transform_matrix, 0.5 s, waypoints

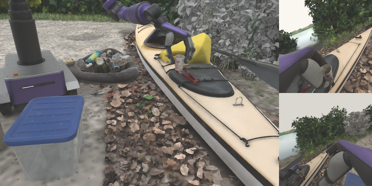R 692 204 840, 13 76 -63, 99 -4 15, 168, tips 26 -19 216, 37 182 218, 7 183 219, -22 184 213, -49 181 180. L 891 779 409, 29 -7 -95, -64 -76 -14, 50, tips 27 -41 218, 37 -119 220, 7 -116 219, -21 -112 213, -48 -116 191. Camera 1867 -45 778, -79 44 -43, 49 87 0
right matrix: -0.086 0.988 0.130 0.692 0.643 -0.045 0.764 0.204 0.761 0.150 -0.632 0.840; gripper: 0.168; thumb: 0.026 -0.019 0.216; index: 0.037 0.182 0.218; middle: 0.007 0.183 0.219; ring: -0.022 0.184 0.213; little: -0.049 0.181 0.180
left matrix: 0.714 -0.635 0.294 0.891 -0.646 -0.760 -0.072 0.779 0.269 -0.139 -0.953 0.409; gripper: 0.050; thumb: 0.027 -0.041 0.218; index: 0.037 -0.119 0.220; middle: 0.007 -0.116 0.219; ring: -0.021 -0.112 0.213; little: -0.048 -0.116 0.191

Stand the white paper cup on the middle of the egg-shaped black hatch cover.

right matrix: -0.087 0.988 0.129 0.692 0.643 -0.043 0.765 0.204 0.761 0.150 -0.631 0.841; thumb: 0.026 -0.018 0.216
left matrix: 0.819 -0.494 0.292 0.899 -0.520 -0.854 0.014 0.945 0.242 -0.163 -0.956 0.383; gripper: 0.035; thumb: 0.028 -0.045 0.218; index: 0.036 -0.115 0.220; middle: 0.007 -0.115 0.219; ring: -0.021 -0.113 0.213
